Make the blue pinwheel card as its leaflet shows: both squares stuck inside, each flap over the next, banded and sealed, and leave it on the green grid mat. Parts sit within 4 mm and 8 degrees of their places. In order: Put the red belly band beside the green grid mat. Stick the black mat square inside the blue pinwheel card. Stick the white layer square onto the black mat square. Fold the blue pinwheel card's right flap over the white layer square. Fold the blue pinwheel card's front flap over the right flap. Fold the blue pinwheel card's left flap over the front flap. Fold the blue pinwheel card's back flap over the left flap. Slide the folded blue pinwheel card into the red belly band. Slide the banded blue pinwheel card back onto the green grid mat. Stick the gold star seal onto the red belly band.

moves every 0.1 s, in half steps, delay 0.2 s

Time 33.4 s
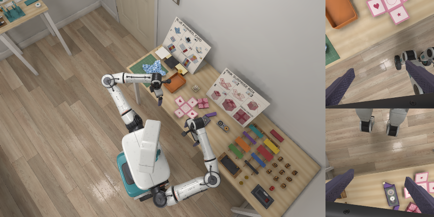C567 R555842343500600500462500593128e574794273 L498853420500600500538500407128e423796420

hold
B504500500
B515500500
B529500500
B542500500
B552500500
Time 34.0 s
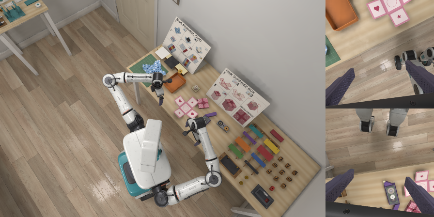C567 R559842345500600500462500593128e577794274 L501853421500600500538500407128e426796421

B557500500
B558500499
B555500499
B549500500
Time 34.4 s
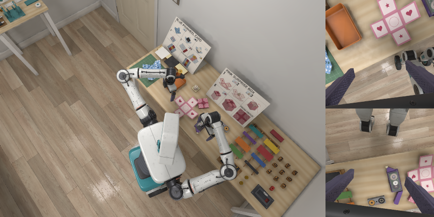C567 R581842354500600500462500593128e597794282 L524853430500600500538500407128e446796429

B538500500
B525500500
B511500500
B502500504
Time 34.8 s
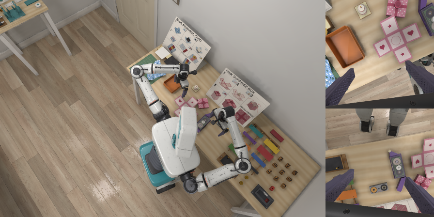C567 R600843362500600500462500593128e617794291 L543853438500600500538500407128e467796437

B498500512
B499500521
B500500530
R500500502 B501500539
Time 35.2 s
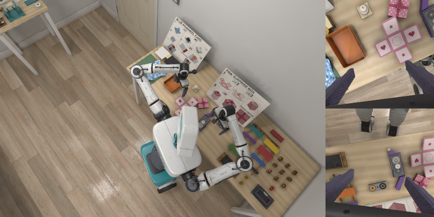C567 R600842364500600500460500592128e620794293 L540853438500600500540500408128e467796438

L498500500 B501500548
B501500555
L498500500 B500500561
L498500500 B500500567
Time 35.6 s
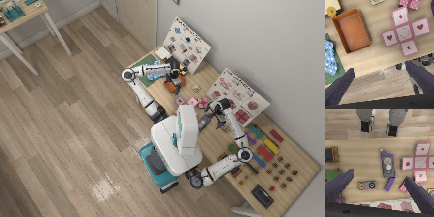C567 R593842374500600500448500586128e622794306 L524853440500600500552500414128e453796431

B500500572
B500500575
B500500577
B500500578
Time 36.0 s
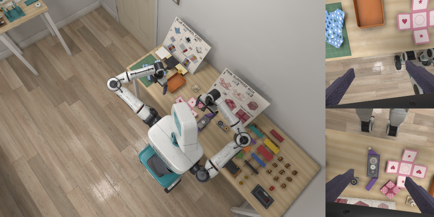C567 R579842389500600500431500573128e622794327 L498853439500600500569500427128e431796414

B500500578
B500500577
B500500574
B500500571
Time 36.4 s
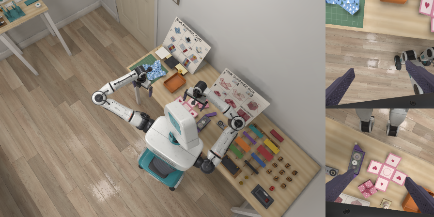C567 R560842401500600500416500554128e617794352 L469853430500600500584500446128e411796390

R500500500 B500500566
B500500561
B500500554
B500500547
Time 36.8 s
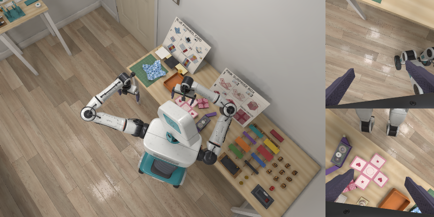C567 R541842408500600500406500534128e607794373 L446853417500600500594500466128e397796364

B500500539
B500500530
R502500500 L502500502 B500500520
B500500511
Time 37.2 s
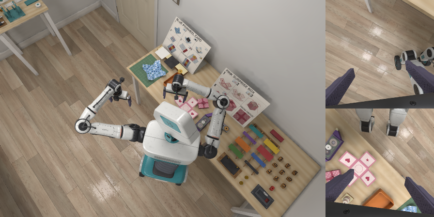C567 R529842411500600500402500521128e598794385 L433853406500600500598500479128e392796345

hold
hold
hold
hold
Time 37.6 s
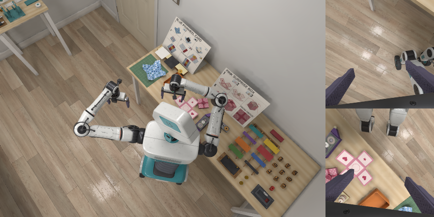C567 R526842411500600500402500518128e595794388 L431853403500600500598500482128e391796341

R527506490500516500500e529482484
R553510481502532500500e558476472
R564510478502536500500e566488472
R562512478502536500500
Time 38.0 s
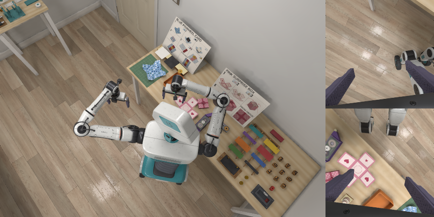C567 R530843409500600500404500527128e598793387 L431853404500600500598500482128e391796341

R560512478502538498500
R560512476500538498500
R560512476500536500500
R562512478500536500500
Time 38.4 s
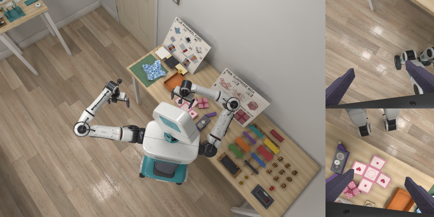C567 R544846404501600503415499553128e613791381 L431853403500600500598500482128e391796341

R562512478500536498500
R562512478500536498500e549500459
R560512478502536498500
R560512478502536500500
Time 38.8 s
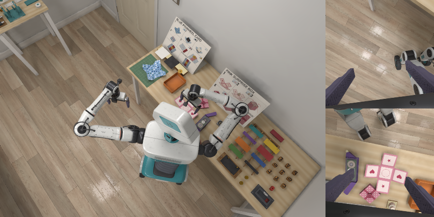C567 R558849399501600503434499575128e625793373 L431853403500600500598500482128e391796341

R562512478500536500500
R562512478500538498500
R562512478502538498500
R562512476502536498500
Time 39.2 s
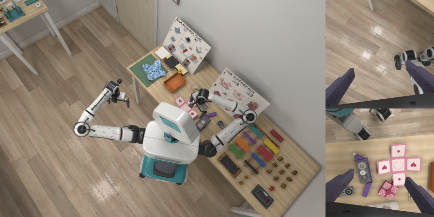C567 R571852394502600504458498591128e637795363 L431853403500600500598500482128e391796341

R562512476502536500500e538518442
R560512478504536500500e534518440
R559512480504536498500e532520442
R561512480504536498500
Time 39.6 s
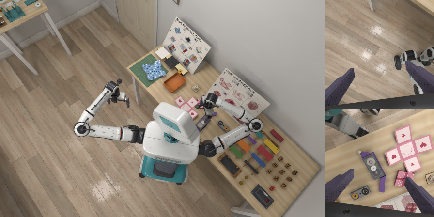C567 R585854389503600505486495599128e646799351 L431853403500600500598500482128e391796341

R562512478506536500500
R560512478506536500500
R560512478506536498500
R561512480506536498500
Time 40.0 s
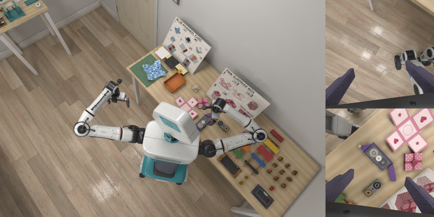C567 R599857385505600509514491599128e653805337 L431853403500600500598500482128e391796341

R561512480506536498500
R562512478506536498500
R560512478506536500500
R560512478506536500500
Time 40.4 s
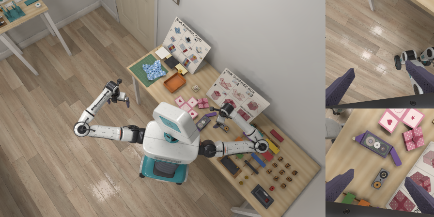C567 R613860380508599512541486590128e657814323 L431853403500600500598500482128e391796341

R562512478506536498500
R562510478508536499500
R562510478508536499500
R562512478506536498500
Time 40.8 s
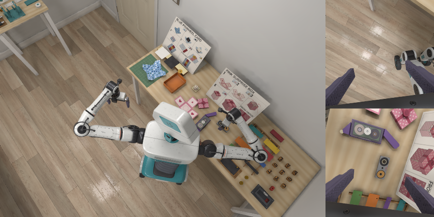C567 R626863375511598514565482574128e658823309 L431853403500600500598500482128e391796341

R561512480506534498500
R561512480508534501500
R562512478510536501500
R562512478512536501500
